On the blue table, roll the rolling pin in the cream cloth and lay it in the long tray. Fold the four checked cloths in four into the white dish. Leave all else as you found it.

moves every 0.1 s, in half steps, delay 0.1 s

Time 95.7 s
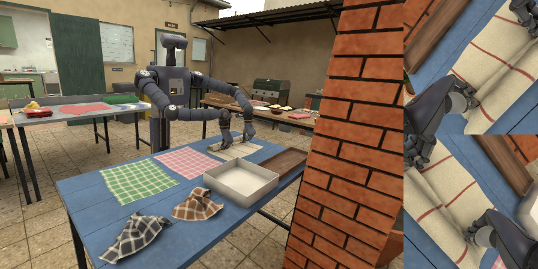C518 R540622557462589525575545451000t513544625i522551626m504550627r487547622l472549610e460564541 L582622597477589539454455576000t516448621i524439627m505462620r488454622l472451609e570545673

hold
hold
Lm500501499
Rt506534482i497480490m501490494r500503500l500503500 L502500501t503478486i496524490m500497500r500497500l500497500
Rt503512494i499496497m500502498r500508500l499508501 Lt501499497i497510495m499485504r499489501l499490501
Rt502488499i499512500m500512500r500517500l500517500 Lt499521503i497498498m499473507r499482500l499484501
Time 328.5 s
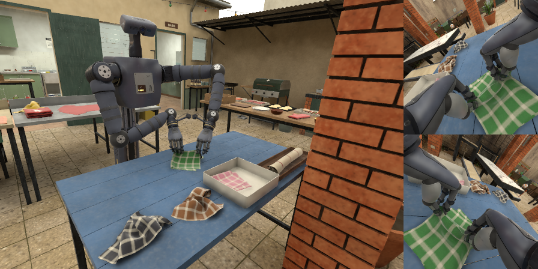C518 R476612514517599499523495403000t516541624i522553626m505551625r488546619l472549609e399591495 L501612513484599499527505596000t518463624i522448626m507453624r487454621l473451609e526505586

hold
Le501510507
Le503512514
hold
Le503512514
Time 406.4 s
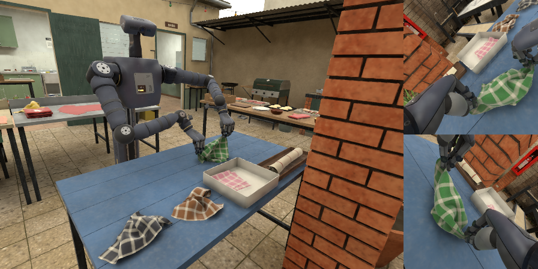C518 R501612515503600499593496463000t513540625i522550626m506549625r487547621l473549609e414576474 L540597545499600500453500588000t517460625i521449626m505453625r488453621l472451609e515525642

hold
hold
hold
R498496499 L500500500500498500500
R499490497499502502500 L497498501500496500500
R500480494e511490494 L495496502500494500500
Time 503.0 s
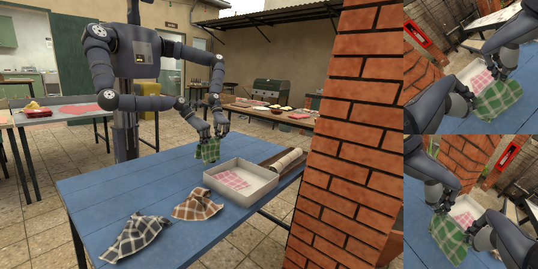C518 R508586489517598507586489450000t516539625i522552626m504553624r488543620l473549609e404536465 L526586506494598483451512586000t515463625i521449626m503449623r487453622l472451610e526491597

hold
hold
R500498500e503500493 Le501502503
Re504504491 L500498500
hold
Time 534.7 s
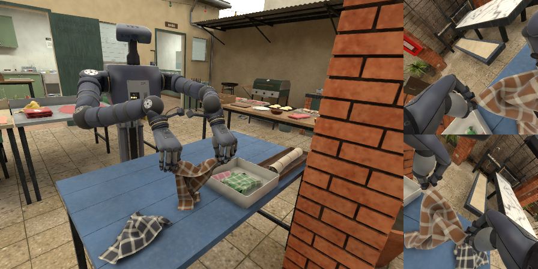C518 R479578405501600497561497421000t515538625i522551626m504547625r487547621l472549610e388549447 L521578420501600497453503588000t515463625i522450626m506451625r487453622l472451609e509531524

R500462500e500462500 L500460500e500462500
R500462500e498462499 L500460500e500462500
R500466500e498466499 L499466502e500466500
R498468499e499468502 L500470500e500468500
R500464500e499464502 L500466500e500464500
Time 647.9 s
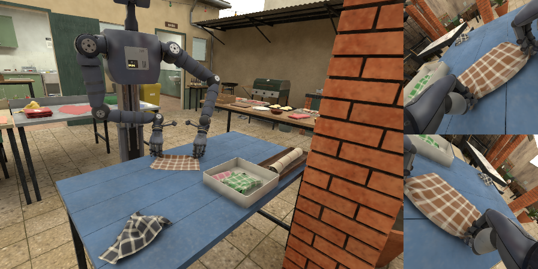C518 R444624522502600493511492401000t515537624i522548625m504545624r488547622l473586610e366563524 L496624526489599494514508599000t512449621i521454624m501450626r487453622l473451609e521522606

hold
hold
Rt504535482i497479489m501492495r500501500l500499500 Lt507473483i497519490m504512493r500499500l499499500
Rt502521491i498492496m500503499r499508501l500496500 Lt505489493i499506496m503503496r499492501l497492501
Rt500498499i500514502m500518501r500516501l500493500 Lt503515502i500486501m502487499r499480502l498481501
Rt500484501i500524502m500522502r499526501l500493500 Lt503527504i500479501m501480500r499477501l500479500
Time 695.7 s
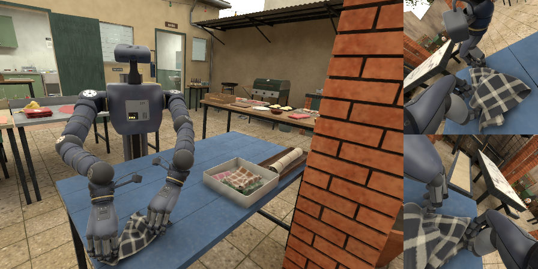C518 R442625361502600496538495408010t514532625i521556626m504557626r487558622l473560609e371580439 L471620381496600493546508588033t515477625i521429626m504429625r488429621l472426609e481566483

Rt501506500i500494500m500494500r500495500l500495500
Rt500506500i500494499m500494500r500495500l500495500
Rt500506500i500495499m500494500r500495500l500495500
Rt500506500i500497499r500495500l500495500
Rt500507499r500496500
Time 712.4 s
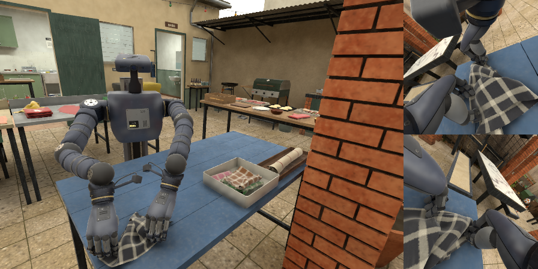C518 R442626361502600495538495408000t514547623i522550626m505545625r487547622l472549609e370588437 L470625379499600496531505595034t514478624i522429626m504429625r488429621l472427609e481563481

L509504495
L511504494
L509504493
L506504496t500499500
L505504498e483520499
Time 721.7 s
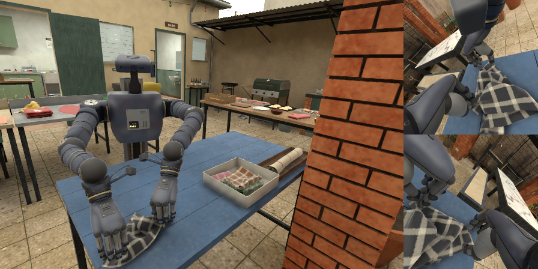C518 R447621359501600496566497425033t515523624i521571626m504571625r487572622l473573610e376582437 L471615382499600494514506599000t513457623i521451625m503452626r488453622l472451610e494555486

R502520501
R502516501
R500510500
hold
hold
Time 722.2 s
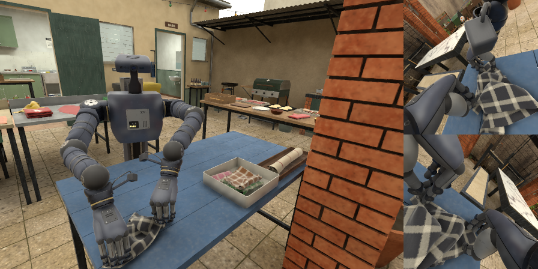C518 R447625359501600496566497425033t515523624i521571626m504571625r487572622l473573610e377583437 L471615382499600494514506599000t513457623i521451625m503452626r488453622l472451610e494555486

hold
R500500500
R500504500
R500510500
R500512500
R500514500
Rt500500501
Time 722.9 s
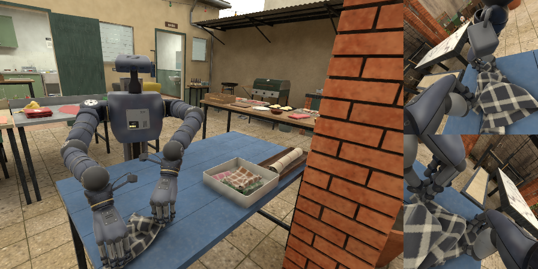C518 R447625360501600496566496425033t514523624i521571626m504571625r487572622l473573610e377584437 L471614383499600494514506599000t513457623i521451625m503452626r488453622l472451610e494555486

hold
R498512499
Rt501500500
hold
hold
Rt502499501
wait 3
Rt501504500i500495500m500496500r500496500l500497500
R498514499502500501500t501506500i500494500m500495500r500495500l500496499
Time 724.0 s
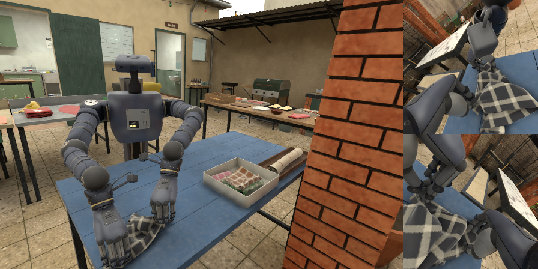C518 R447625360501600496566497425032t515523625i521570626m504571625r487572622l473573610e377584437 L471614383499600494514506599000t513457623i521451625m503452626r488453622l472451610e494555486

R498512499i500494500r500495500
R501512498502500501500t500506500i500494500m500495500r500495500l500495500
Rt500506499i500494499m500495500r500495500l500495500
Rt500506499i500494499m500495500r500495500
Rt501506500i500495500m500495500r500495500l500495500
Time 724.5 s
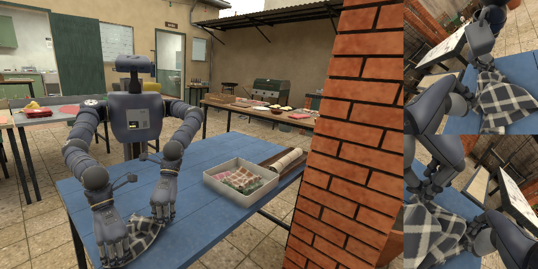C518 R447625360500600498566498425017t514529624i521560625m504562625r487563622l473565609e378583437 L471614382499600494514506599000t513457623i521451625m503452626r488453622l472451610e494555486

Ri500496500m500495500r500495500l500496500
Rt501504500i500496500m500495500r500495500l500496500
Rt500506500i500495500m500495500r500494500l500495500
Rt500506500i500495500m500495500r500494500
Rt500506500i500495500m500495500r500494500l500495500
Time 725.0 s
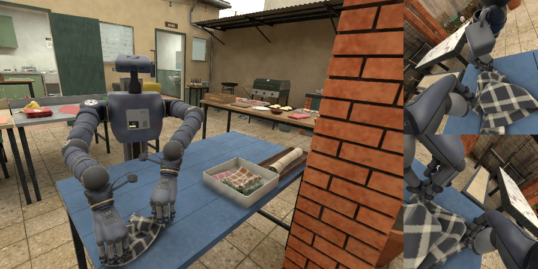C518 R447625360500600498566498425003t514535625i521553626m504555625r487555622l472558609e378583437 L471614382499600494514506599000t513457623i521451625m503452626r488453622l472451610e494555486

Rt501507500i500495499m500495500r500494500l500495500
Rt501502499i500495498m500494499r500495500l500495500
Rt501512497i499493498m501497499l500495500
Rt503527489i498485494m501493496
Rt506541479i497478490m501490494
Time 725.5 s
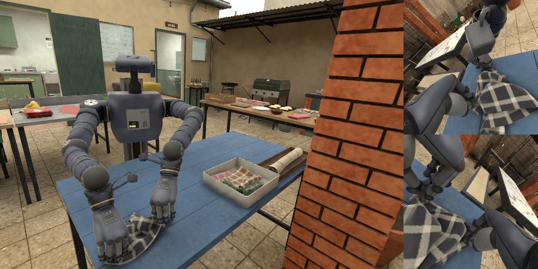C518 R447625360500600498566498425000t514537626i521551626m504551626r487547622l472551609e378583437 L471614382499600494514506599000t513457623i521451625m503452626r488453622l472451610e494555486

Rt507544476i498475488m501488493
hold
Rt507544475m503487493
Ri497475487
Rt506544475
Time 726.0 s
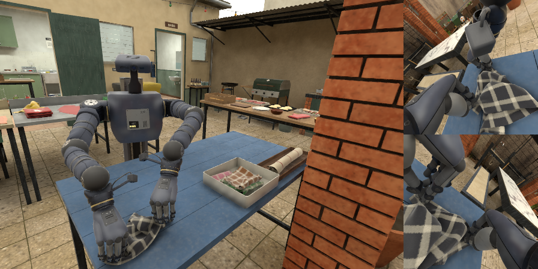C518 R447625359500600497566498425000t515539625i521550626m508552626r487547622l472549609e378583437 L471614382499600494514506599000t513457623i521451625m503452626r488453622l472451610e494555486

hold
hold
R499508502 L500500500
R500504500 L500498500500498500500
R499494502500500500500 L502492501500496500500
R497482501 L501488503500496500500
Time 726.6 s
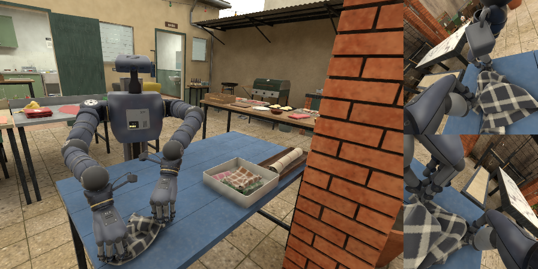C518 R447625360500600497566498425000t516539625i521551626m509552627r487547622l472549609e377583437 L471614383499600494513506599000t513457623i521451625m503452626r488453622l472451610e495554486

R495466502499500497500 L502480505497494501500
R495454507497500497500 L503474508497492501500
R493452512497500497500 L503472512497492501500
R493454517497500497500 L502474516497490501500
R491456520497500497500 L503474519498488499500
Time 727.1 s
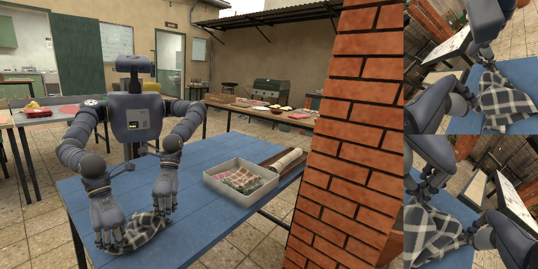C518 R446613362503600495566494425000t516539625i521551626m509552627r487547622l472549609e371582436 L472607385499600491505509599000t513457623i521451625m503452626r488453622l472451610e498547489

R490458524498500495500 L501474518498490499500
R488460528498500495500 L503474519496492500500
R489464530497500497500 L503474519496492500500e519478517
R490464533497500497500 L503474519497492501500
R490466535497500497500 L505474519498494499500
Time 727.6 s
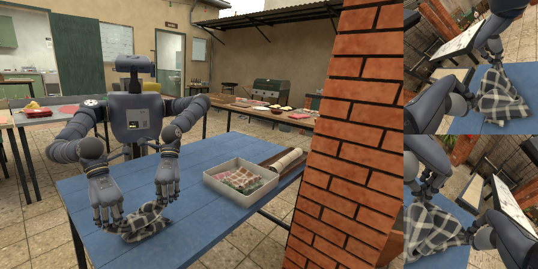C518 R443602370507599491565489425000t516539625i521550626m509552627r487547622l472549609e362583435 L473599390500599488496512599000t513457623i521451625m503452626r488453622l472451610e503539493

R489472532 L505480519498494499500
R491480527498500499500 L503482514
R494486519 L501488509498498499500
R495492511498500499500 L502492505498498499500
R498496506 L500498504500498500500
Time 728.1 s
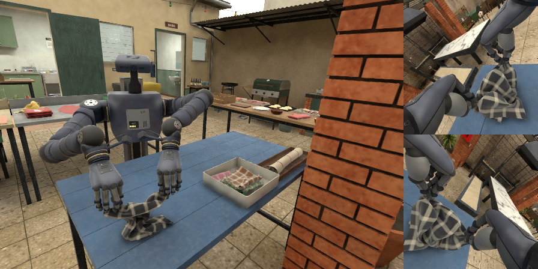C518 R441597376508599489565487425000t516539625i521550626m509552627r487547622l472549609e357584435 L474596393501599486493514599000t513457623i521451625m503452626r488453622l472451610e505534496

R501498503
Re496494498 L500500500
hold
hold
hold
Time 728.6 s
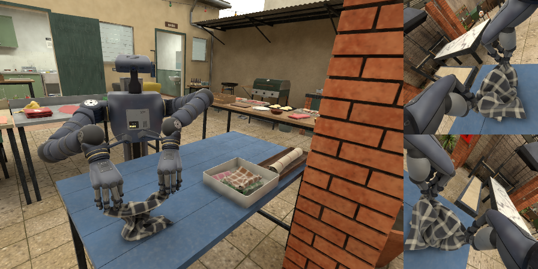C518 R441597376509599489565486425000t516539625i521550626m509552627r487547622l472549609e357584435 L474596394501599486493514599000t513457623i521451625m503452626r488453622l472451610e505534496

hold
hold
L499498502
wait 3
L502498501
R500494500e500494500 L502494501e500490500
R499486502e500486500 L500486500e498482499
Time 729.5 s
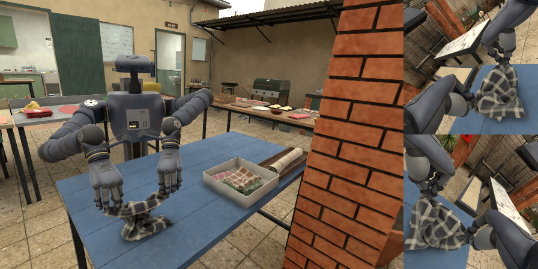C518 R441597376508599489565486425000t516539625i521550626m509552627r487547622l472549609e357583435 L474595394501599486493514599000t513457623i521451625m503452626r488453622l472451610e505533496

R499478502e498478499 L498478499e498476499
R500470500e500470500 L500470500e500470500
R500462500e500462500 L500462500e502462501
R500456500e500458500 L501456503e502456501
R499450502e501454498 L499450502e501454503
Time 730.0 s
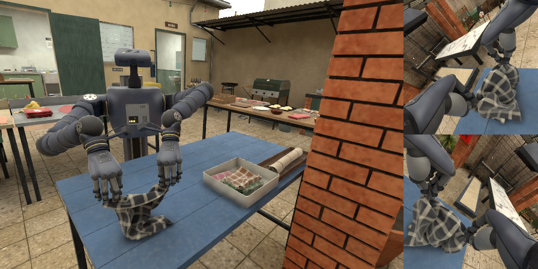C518 R441587376508599489565486425000t516539625i521550626m509552627r487547622l472549609e357574435 L474586394501599486493514599000t513457623i521451625m503452626r488453622l472451610e505524496

R499446502e501452498 L500446500e499454502
R500452500e501456498 L500452500e499456502
R500462500e500462500 L500462500e500462500
R500464500e500464500 L500464500e500462500
R500460500e500462500 L500460500e500460500
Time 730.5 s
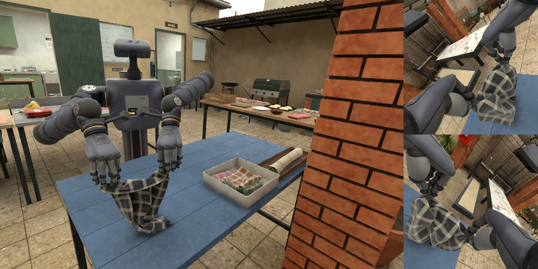C518 R441574376508599489565486425000t516539625i521550626m509552627r487547622l472549609e357562435 L474572394501599486493514599000t513457623i521451625m503452626r488453622l472451610e505513497

R500460500e500460500 L500460500e500460500
R500460500e500460500 L499460502e500460500
R500462500e500462500 L499462502e500460500
R500462500e500462500 L500462500e500462500
R499462502e500462500 L500462500e500462500
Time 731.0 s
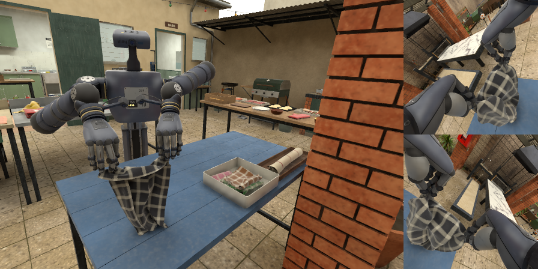C518 R441564376508599489565486425000t516539625i521550626m509552627r487547622l472549609e357551435 L474562394501599486493514599000t513457623i521451625m503452626r488453622l472451610e505502497

R499458502e500460500 L500458500e500460500
R500460500e500460500 L500458500e500460500
R500462500e500460500 L500462500e500460500
R502460501e500460500 L500462500e500458500
R500456500e500458500 L500458500e500458500
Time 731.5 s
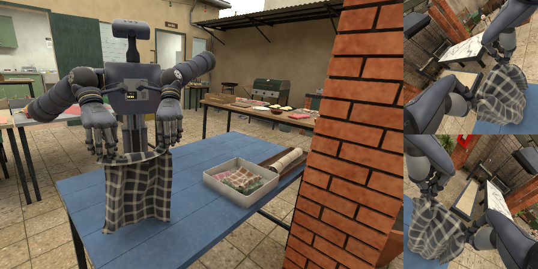C518 R441553376508599489565486425000t516539625i521550626m509552627r487547622l472549609e357540435 L474551394501599486493514599000t513457623i521451625m503452626r488453622l472451610e505490496

R500456500e500458500 L500456500e502458501
R499458502e500458500 L499456502e500456500
R499456502e500458500 L499456502e500456500
R500456500e500456500 L500456500e500456500
R500456500e500456500 L500456500e500456500
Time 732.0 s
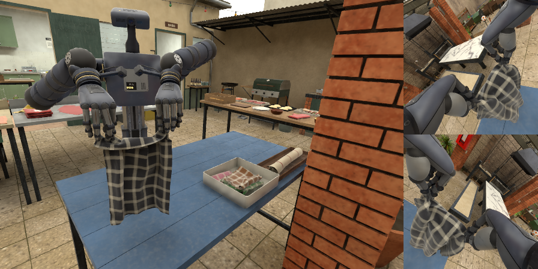C518 R441541376508599489565486425000t516539625i521550626m509552627r487547622l472549609e357528435 L474539394501599486493514599000t513457623i521451625m503452626r488453622l472451610e505478496

R500456500e500456500 L500456500e500456500
R500456500e500456500 L500456500e500456500
R500456500e500456500 L500456500e500456500
R501458503e498458499 L499458502e500456500
R501466503e497462501 L499466502e500460500
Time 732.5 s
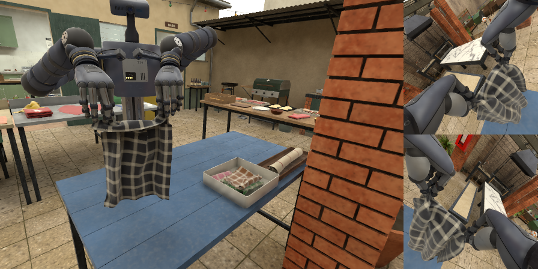C518 R441529376508599489565486425000t516539625i521550626m509552627r487547622l472549609e357516435 L474527394501599486493514599000t513457623i521451625m503452626r488453622l472451610e505466496

R500474500e497470501 L500474500e501466498
R498484499e497480501 L500482500e500478500
R500490500 Le500490500
R500496500
hold
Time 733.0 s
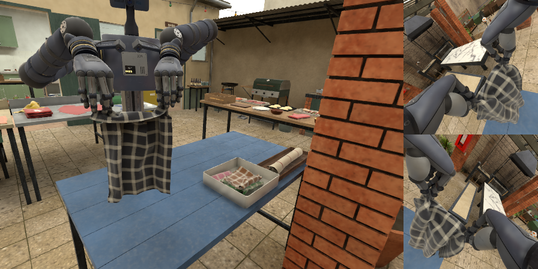C518 R441525376508599489565486425000t516539625i521550626m509552627r487547622l472549609e356511435 L474523394501599486493514599000t513457623i521451625m503452626r488453622l472451610e505461496

hold
hold
hold
hold
hold
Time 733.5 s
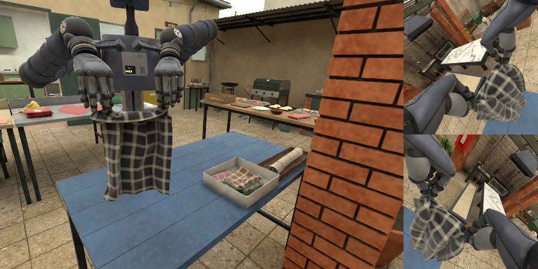C518 R441525376508599489565486425000t516539625i521550626m509552627r487547622l472549609e356511435 L474523394501599486493514599000t513457623i521451625m503452626r488453622l472451610e505461496

hold
hold
hold
L500498500
hold
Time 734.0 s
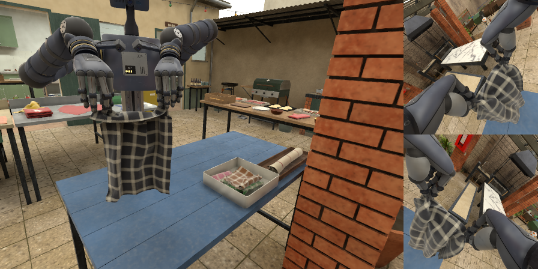C518 R441525376508599489565486425000t516539625i521550626m509552627r487547622l472549609e356511435 L474523394501599486493514599000t513457623i521451625m503452626r488453622l472451610e505461496

hold
hold
hold
hold
hold
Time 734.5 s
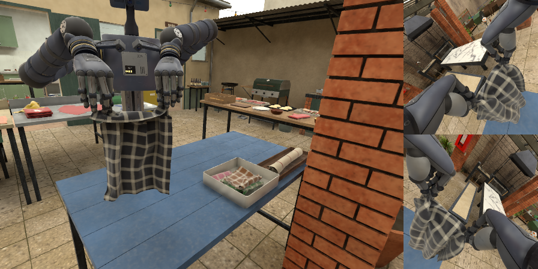C518 R441525376508599489565486425000t516539625i521550626m509552627r487547622l472549609e356511435 L474523394501599486493514599000t513457623i521451625m503452626r488453622l472451610e505461496

hold
hold
hold
hold
hold
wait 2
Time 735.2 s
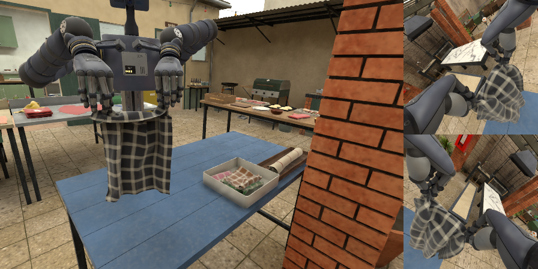C518 R441525376508599489565486425000t516539625i521550626m509552627r487547622l472549609e356511435 L474523394501599486493514599000t513457623i521451625m503452626r488453622l472451610e505461496

hold
hold
B498500503
B491500516
B480499535
R501494507 L502496510 B472499552
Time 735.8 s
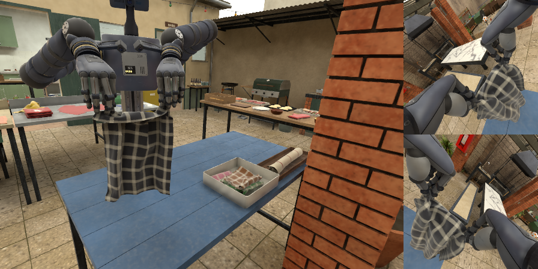C518 R446526379509599490568487427000t516539625i521550626m509552627r487547622l472549609e359511437 L478524398501599487489513599000t513457623i521451625m503452626r488453622l472451610e505461504

R504490517498498499500 L506492518497498501500 B470498558
R505490515 B474498552
R503498503500500500500 B483499535
R498508488 L497506488
R494512478 L494510478
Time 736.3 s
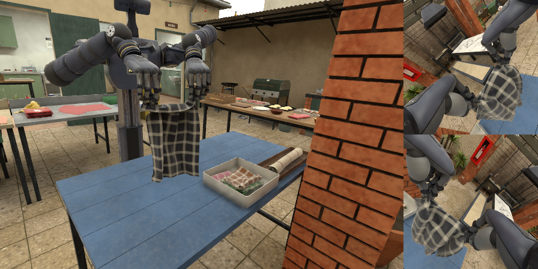C518 R466523402511599490578486439000t516540625i521550626m509552627r487547622l472549609e371511442 L495522425503599485475515596000t513457623i521451625m503452626r488453622l472451610e507461529

hold
hold
hold
hold
hold
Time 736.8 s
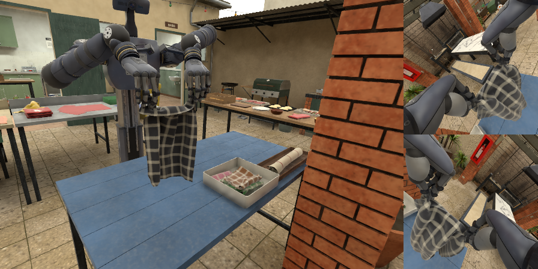C518 R464524400511599491577486438000t516540625i521550626m509552627r487547622l472549609e370511442 L493523423503599486475514596000t513457623i521451625m503452626r488453622l472451610e506461528

hold
R499504493
L499500497
R500496504
R500484504e500488500 L500486504e500488500
